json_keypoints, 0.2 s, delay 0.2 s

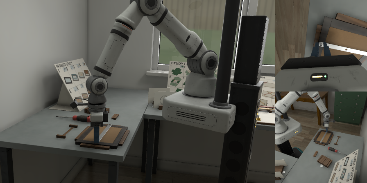R 326 447 31, 0 -1 -100, 66 -75 1, 15. Base. Camera -292 1182 450, 50 -84 -22, -85 -52 5
{"arm": {"points": [325.5, 448.0, 150.7, 314.1, 460.1, 30.5, 337.1, 433.7, 30.8]}, "base": [0.0, 0.0, 0.000]}

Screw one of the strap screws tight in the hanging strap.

{"arm": {"points": [325.8, 448.2, 150.7, 318.7, 454.1, 30.6, 332.7, 439.7, 30.7]}}
